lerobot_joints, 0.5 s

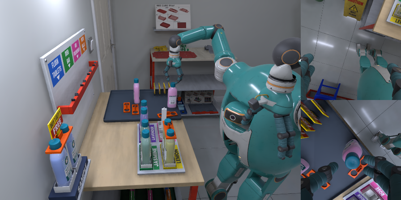R joints 83 136 -70 130 115 -83 -114, 231 -465 193, 0 0 -100, -62 78 0, 45, tips 0 -31 146, 12 30 147, -12 30 147. L joints 14 134 31 123 -37 88 -42, 270 255 316, 0 0 -100, 0 -100 0, 126, tips 0 75 145, 12 -74 147, -12 -74 147. Torso joints 469. Base. Camera 714 594 676, -27 -84 -47, -95 30 0
{"right_j1.pos": 82.6, "right_j2.pos": 135.9, "right_j3.pos": -70.1, "right_j4.pos": 130.1, "right_j5.pos": 115.1, "right_j6.pos": -82.7, "right_j7.pos": -113.8, "right_grip.pos": 35, "right_thumb_x.pos": 0.0, "right_thumb_y.pos": -31.4, "right_thumb_z.pos": 145.5, "right_index_x.pos": 11.5, "right_index_y.pos": 30.4, "right_index_z.pos": 147.0, "right_middle_x.pos": -11.5, "right_middle_y.pos": 30.1, "right_middle_z.pos": 147.0, "left_j1.pos": 13.9, "left_j2.pos": 133.7, "left_j3.pos": 31.3, "left_j4.pos": 122.8, "left_j5.pos": -37.4, "left_j6.pos": 87.9, "left_j7.pos": -41.8, "left_grip.pos": 100, "left_thumb_x.pos": 0.0, "left_thumb_y.pos": 75.1, "left_thumb_z.pos": 145.4, "left_index_x.pos": 11.5, "left_index_y.pos": -74.1, "left_index_z.pos": 146.5, "left_middle_x.pos": -11.5, "left_middle_y.pos": -74.1, "left_middle_z.pos": 146.5, "t1.pos": 469.1, "forward.pos": 0.0, "left.pos": 0.0, "turn_left.pos": 0.0}

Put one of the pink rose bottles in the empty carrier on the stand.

{"right_j1.pos": 81.0, "right_j2.pos": 135.5, "right_j3.pos": -73.4, "right_j4.pos": 131.6, "right_j5.pos": 112.4, "right_j6.pos": -78.1, "right_j7.pos": -113.4, "right_grip.pos": 16, "right_thumb_x.pos": 0.0, "right_thumb_y.pos": -16.0, "right_thumb_z.pos": 142.4, "right_index_x.pos": 11.5, "right_index_y.pos": 17.3, "right_index_z.pos": 144.6, "right_middle_x.pos": -11.5, "right_middle_y.pos": 17.0, "right_middle_z.pos": 144.7, "left_j1.pos": 13.8, "left_j2.pos": 133.7, "left_j3.pos": 31.3, "left_j4.pos": 122.8, "left_j5.pos": -37.4, "left_j6.pos": 87.9, "left_j7.pos": -41.9, "left_grip.pos": 100, "left_thumb_x.pos": 0.0, "left_thumb_y.pos": 75.1, "left_thumb_z.pos": 145.4, "left_index_x.pos": 11.5, "left_index_y.pos": -74.1, "left_index_z.pos": 146.5, "left_middle_x.pos": -11.5, "left_middle_y.pos": -74.1, "left_middle_z.pos": 146.5, "t1.pos": 469.1, "forward.pos": 0.0, "left.pos": -0.1, "turn_left.pos": 0.0}
